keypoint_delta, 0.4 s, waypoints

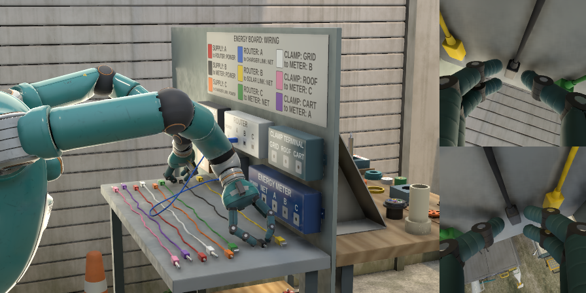R 86 490 1388, 37 74 -56, 93 -27 25, 20, tips 0 -18 144, 12 20 147, -12 19 146. L -137 489 1977, -12 74 66, -85 27 -46, 20, tips 0 18 145, 12 -19 147, -12 -19 146. Base. Camera 510, 0 19 98, 100 1 0

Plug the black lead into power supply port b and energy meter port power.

R503504502506498502493502498t500502501i500494499m500495500 L502504501506499503495503497t500499501i500506500m500504500 B500500500
